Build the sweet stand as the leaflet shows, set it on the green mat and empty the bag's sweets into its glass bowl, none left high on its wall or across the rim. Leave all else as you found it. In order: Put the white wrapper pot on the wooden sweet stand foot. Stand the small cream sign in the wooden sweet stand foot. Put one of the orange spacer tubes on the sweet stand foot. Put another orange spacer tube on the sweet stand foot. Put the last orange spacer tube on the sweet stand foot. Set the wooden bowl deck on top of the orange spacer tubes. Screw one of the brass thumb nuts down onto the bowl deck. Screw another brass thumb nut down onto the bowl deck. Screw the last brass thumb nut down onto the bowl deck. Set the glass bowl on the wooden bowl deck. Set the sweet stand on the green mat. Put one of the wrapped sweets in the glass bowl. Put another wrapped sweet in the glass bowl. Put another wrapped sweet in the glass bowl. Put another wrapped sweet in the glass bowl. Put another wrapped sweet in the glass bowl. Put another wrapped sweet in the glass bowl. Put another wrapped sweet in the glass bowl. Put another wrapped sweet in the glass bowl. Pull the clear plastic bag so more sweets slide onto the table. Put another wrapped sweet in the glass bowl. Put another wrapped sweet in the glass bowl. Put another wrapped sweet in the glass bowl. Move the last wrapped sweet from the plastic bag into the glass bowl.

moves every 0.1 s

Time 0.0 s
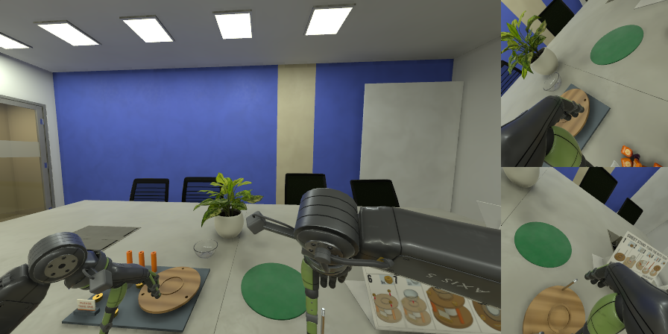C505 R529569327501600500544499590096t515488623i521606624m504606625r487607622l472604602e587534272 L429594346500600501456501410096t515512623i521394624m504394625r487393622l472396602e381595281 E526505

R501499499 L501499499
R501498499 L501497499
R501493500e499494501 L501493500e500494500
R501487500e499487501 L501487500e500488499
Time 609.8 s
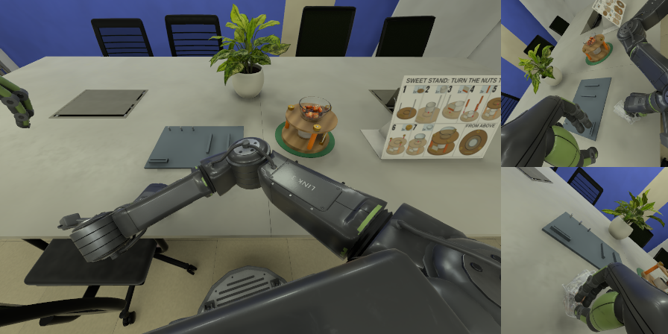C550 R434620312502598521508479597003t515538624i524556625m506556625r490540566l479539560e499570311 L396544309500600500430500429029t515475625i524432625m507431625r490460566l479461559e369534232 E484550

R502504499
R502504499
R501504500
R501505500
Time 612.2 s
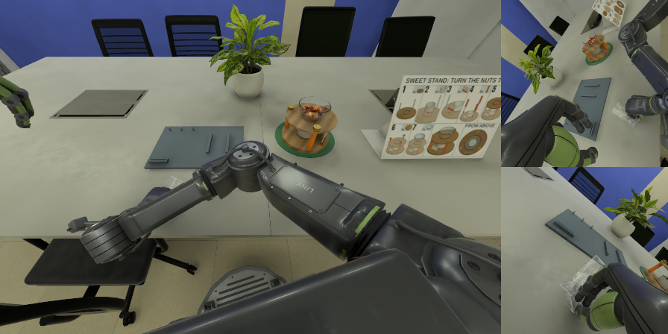C550 R434624312502598521508479597002t515539624i524556625m506555625r490540566l479539560e499572311 L396544309500600500430500429029t515475625i524432625m507431625r490460566l479461559e369534232 E484550

R502503503497500500500t501489500i500508500m500509500
R502503505494500501500t501478500i500516500m500516501
R502503505494500501500t501476499
R501502504495500500500t501476500i500511500m500511500
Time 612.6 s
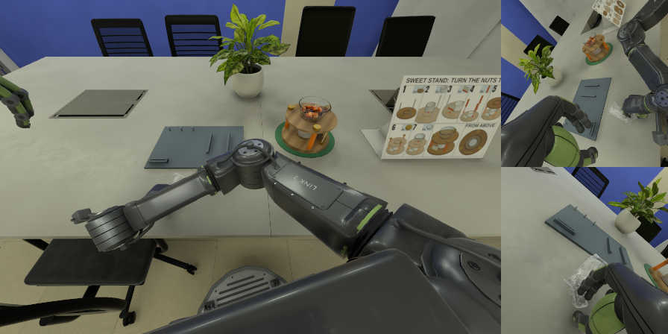C550 R434624314501599514508486599028t516527623i524570625m506570626r490540566l479539560e501572312 L396544309500600500430500429029t515475625i524432625m507431625r490460566l479461559e369534232 E484550

R501502502497500500500t500479500i500504500m500503500
R501502501498500500500t500484501i500501500
R501502501498500500500
R502502502498500500500
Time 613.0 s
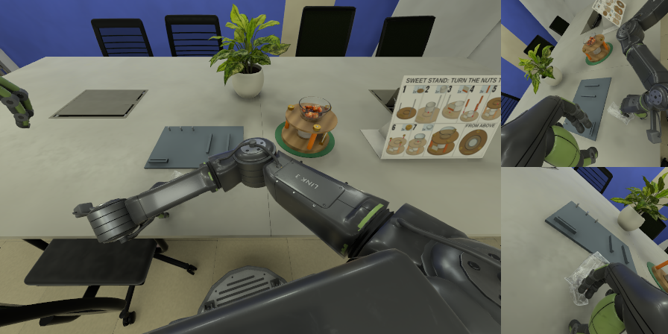C550 R434624315501599510509490599042t516515623i524572625m506572626r490540566l479539560e503572313 L396544309500600500430500429029t515475625i524432625m507431625r490460566l479461559e369534232 E484550

R502502503498500500500t499493502
R502502502t499496502
R501502502499500500500t498498502
R501503502t498501501
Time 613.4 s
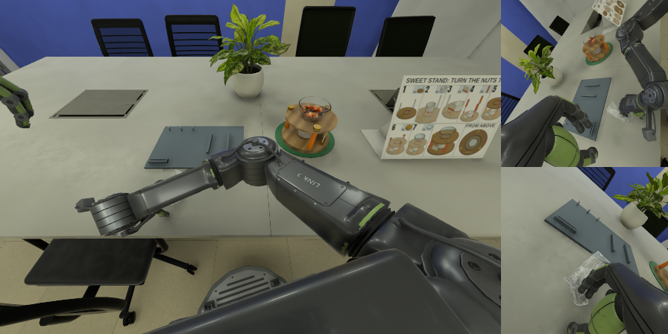C550 R434624316500600507509493599044t515513625i524572625m506572626r490540566l479539560e504572314 L396544309500600500430500429029t515475625i524432625m507431625r490460566l479461559e369534232 E484550

Rt498502501
Rt499505500
Rt499506500
Rt499508499
Rt499509499
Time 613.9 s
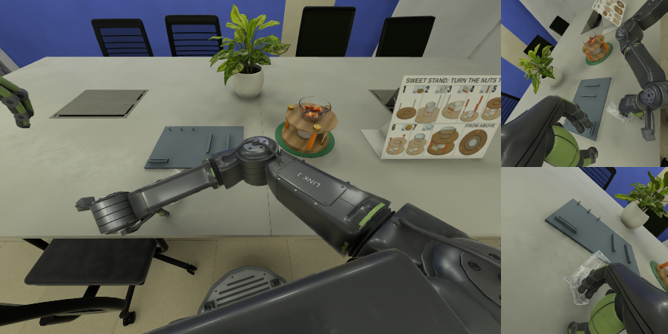C550 R434624316500600507509493599044t515514625i524572625m506572626r490540566l479539560e504572315 L396544309500600500430500429029t515475625i524432625m507431625r490460566l479461559e369534232 E484550

Rt499510499
Rt499510499
R502502502t500509499
R502493500t500509499
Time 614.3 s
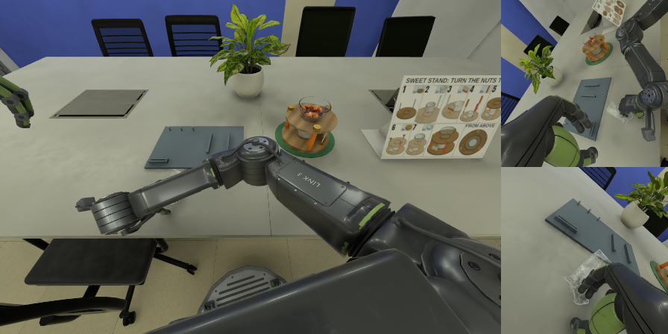C550 R434624316500600507509493599036t514522624i524572625m506572626r490540566l479539560e504572315 L396544309500600500430500429029t515475625i524432625m507431625r490460566l479461559e369534232 E484550

R503482499501499499500
R505472501499495500500t500499500
R511468506497490500500t501496501
R518472512496486500500t501495501e528475522
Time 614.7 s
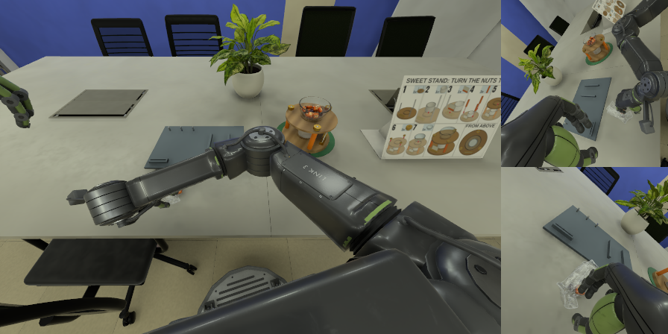C550 R437615317500600505501495600032t514525624i524572625m506572626r490540566l479539560e508566318 L396544309500600500430500429029t515475625i524432625m507431625r490460566l479461559e369534232 E484550

R524480515495485499500e535477523
R528490516497487499500e538489520
R530497516499489500500t500499500
R529500514500490500500
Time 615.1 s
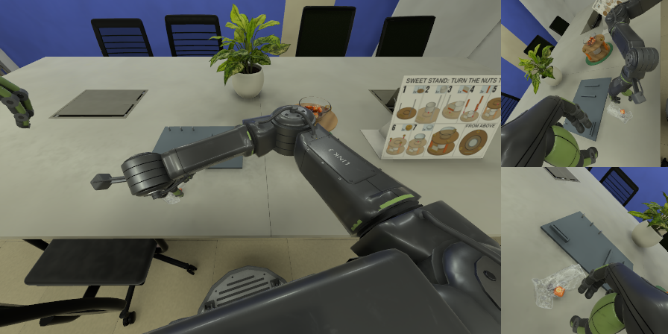C550 R446610323501600501483499599035t515522625i524572625m506572626r490540566l479539560e524560327 L396544309500600500430500429029t515475625i524432625m507431625r490460566l479461559e369534231 E484550

R526501512500492500500
R520501510500494500500
R515501508500496500500
R509500504
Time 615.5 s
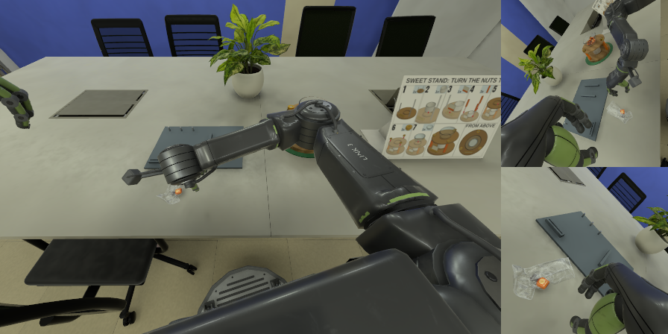C550 R456611328501600501472499596035t515522625i524572625m506572626r490540566l479539560e535560330 L396544309500600500430500429029t515475625i524432625m507431625r490460566l479461559e369534231 E484550

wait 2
R501499499
hold
Rt500497500i500504501m500497498
Rt500487501i498515502m499484488
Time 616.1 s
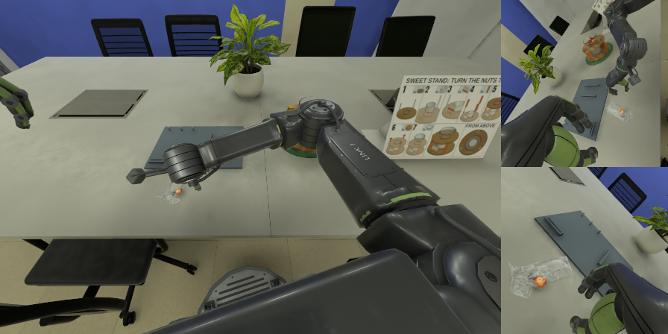C550 R457611329501600501472499596035t515522625i524572625m506572626r490540566l479539560e536560331 L396544309500600500430500429029t515475625i524432625m507431625r490460566l479461559e369534231 E484550

Rt499476501i494526501m499476472
Rt500473499i493525498m500476456
Rt500478497i494518496m501489464
Rm501496481
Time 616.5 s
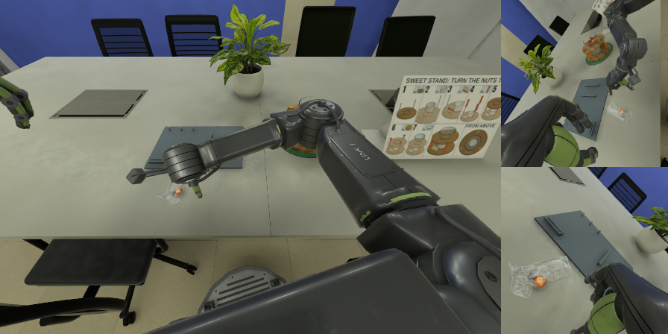C550 R457611329501600501472499596063t515494625i517599626m506544583r490540566l479539560e536560331 L396544309500600500430500429029t515475625i524432625m507431625r490460566l479461559e369534231 E484550

Ri498507498m501499493
Rm500499496
hold
hold
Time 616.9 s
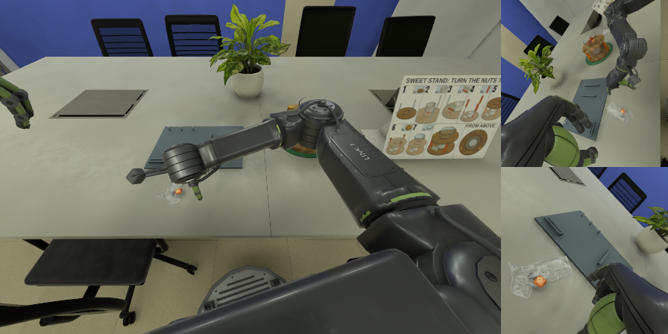C550 R457611329501600501472499596071t515488623i515605624m506543575r490540566l479539560e536560331 L396544309500600500430500429029t515475625i524432625m507431625r490460566l479461559e369534231 E484550

hold
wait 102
R492504499498501505500t500513502i500486502
R482510499496501511500t500516500i500483499
R476514499496502516500t500515498i500485497
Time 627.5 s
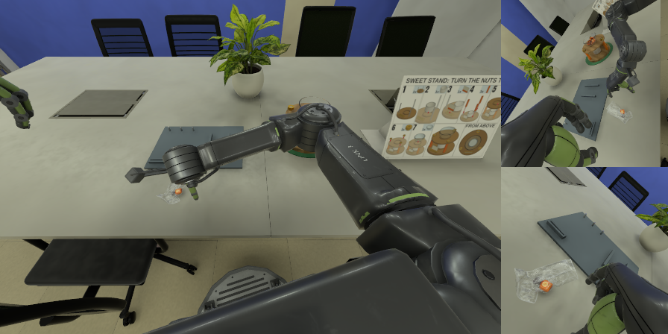C550 R453613328493600498473500596055t515498625i515593625m506543574r490540566l479539560e536563330 L396544309500600500430500429029t515475625i524432625m507431625r490460566l479461559e369534231 E484550

R475515499495503518500t500510493i500488487
R475515499495503518500t501511486i501488484
R477513499496502517500t501510485i501489487
R482511499497501514500t501511489i501490494
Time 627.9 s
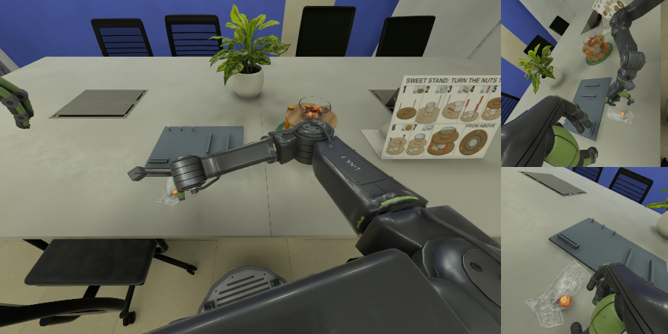C550 R441619328468595492476500597032t516513612i516577609m506543574r490540566l479539560e536573329 L396544309500600500430500429029t515475625i524432625m507431625r490460566l479461559e369534231 E484550

R487508499498501509500t501512495i501492499
R493504499499501505500t500506498i501497499m500500499r500501499l500500499
Rt500503499i500497500m501500500r500501500
R501499500m501500500
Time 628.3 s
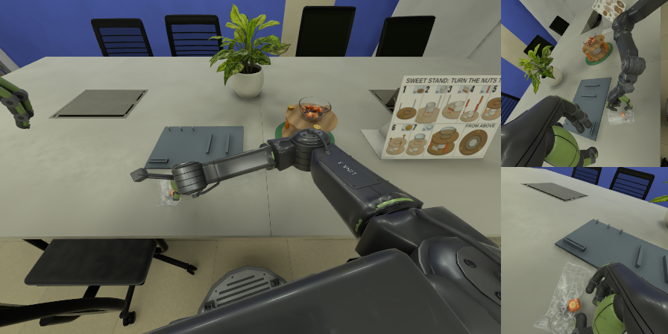C550 R436622328460591490477500597019t517523607i517570607m506543574r490540566l478539560e536576328 L396544309500600500430500429029t515475625i524432625m507431625r490460566l479461559e369534231 E484550

Rt500501500m500500501l501500500
R501498500t500502500
R500492499500494500500t501507498i502492497m499500498r500500498l500500499
R498485499500487500500t501502500i500499500m500500499r500499500l500500501
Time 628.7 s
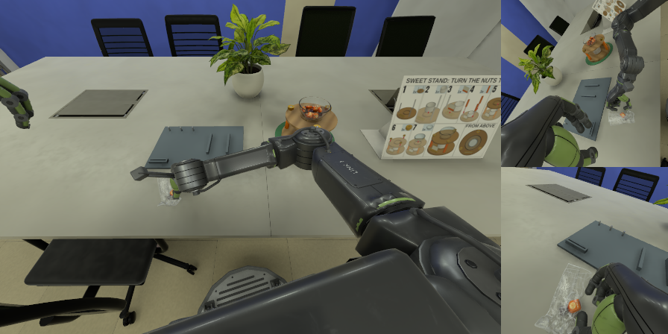C550 R436620328461591488471500596013t517527606i518565606m506543573r490541565l479539559e537576328 L396544309500600500430500429029t515475625i524432625m507431625r490460566l479461559e369534231 E484550

R497487500500478500500i500501500
R494493499500471500500t500498501m500500501r500500501l500500501
R493500499500469501500e509493503
R493503498500471501500e502497501
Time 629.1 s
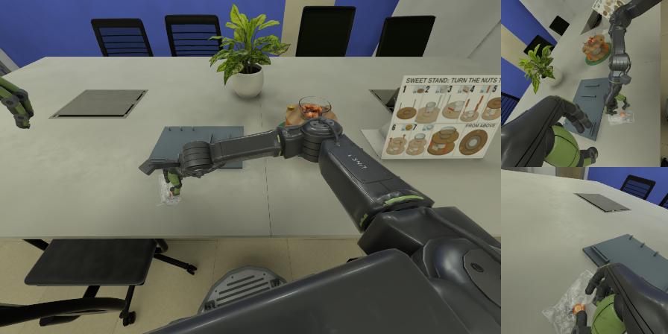C550 R433618327469591473435501576015t517526606i517568607m506543574r490540566l478539560e541570330 L396544309500600500430500429029t515475625i524432625m507431625r490460566l479461559e369534231 E484550

R495508499500478501500e499499500
R498511499500487501500
R501509499500494501500
hold
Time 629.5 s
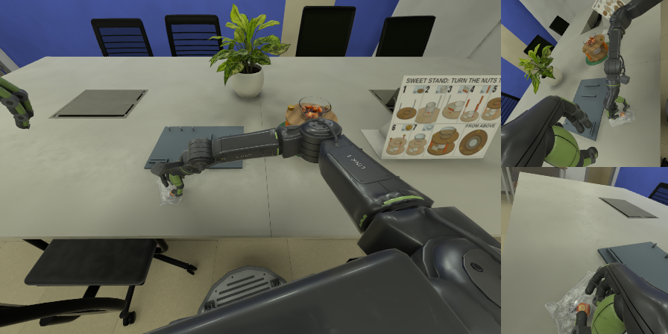C550 R432622326474591468423500564016t517525606i517568607m506543574r490540566l478539560e541571330 L396544308500600500430500429029t515475625i524432625m507431625r490460566l479461559e369534231 E484550

hold
hold
hold
hold
R501501500500499500500
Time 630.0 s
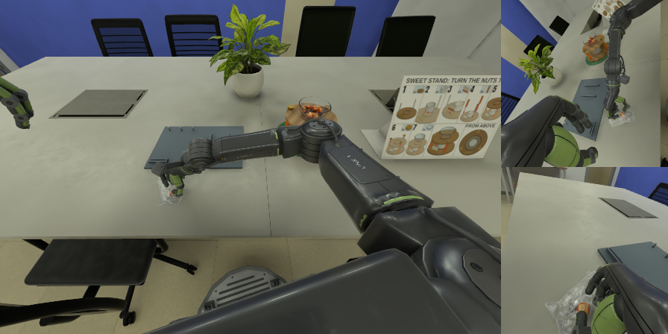C550 R432622326474591468423500564016t517525606i517568607m506543574r490540566l478539560e541571330 L396544308500600500430500429029t515475625i524432625m507431625r490460566l479461559e369534231 E484550

R500503500500496500500
R500504499500495500500
R501504499500495500500
R501504499500495500500
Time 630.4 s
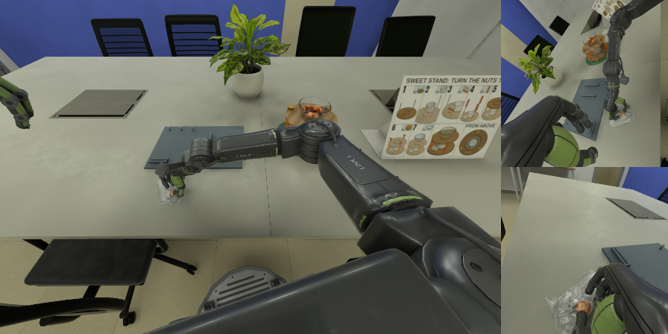C550 R432624326476591467419500558016t517525606i517568607m506543574r490540566l478539560e540572330 L396544308500600500430500429029t515475625i524432625m507431625r490460566l479461559e369534231 E484550

R500504499500494500500
R500504499
R501504499500498500500
R502505499
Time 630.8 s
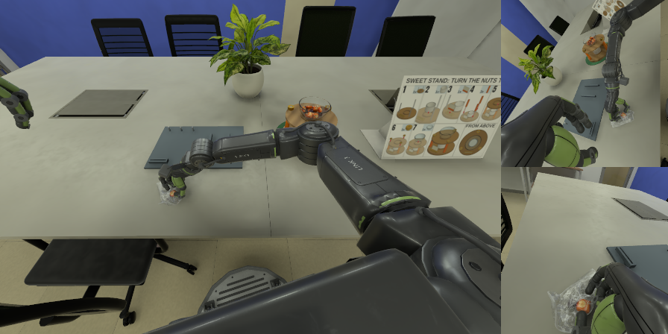C550 R432627326478591465416500554016t517525606i517568607m506543574r490540566l478539560e540572329 L396544308500600500430500429029t515475625i524432625m507431625r490460566l479461559e369534231 E484550

R501505500
R501504500
R501504499
R501504499
